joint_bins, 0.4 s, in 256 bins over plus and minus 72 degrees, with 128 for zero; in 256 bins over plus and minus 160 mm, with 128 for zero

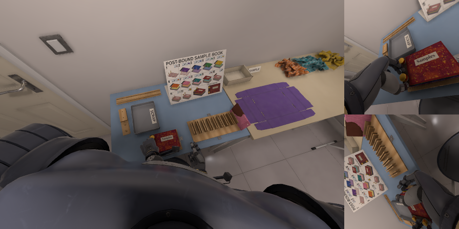R joints 6 42 -97 122 122 74 63, 263 -62 125, 82 58 3, 26 -33 -91, 16, tips 15 32 125, 24 62 125, 7 63 126, -9 40 66, -21 39 59. L joints -30 20 -49 129 -48 -95 88, 208 141 77, 0 0 -100, -75 -67 0, 34, tips 15 -22 125, 24 -72 126, 6 -71 125, -10 -40 66, -22 -39 59. Torso joints 844. Base. Head 13 63. Camera 111 15 735, 44 10 -89, 23 -97 0

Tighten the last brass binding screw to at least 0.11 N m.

128 128 128 128 128 128 128 42 128 128 128 128 128 128 128 128 128 128 128 128 128 128 128 128 128 128 128 128 128 128 15 128 122 128 128 135 128 128 135 129 128 128 128 128 128 128 128 128 128 128 128 128
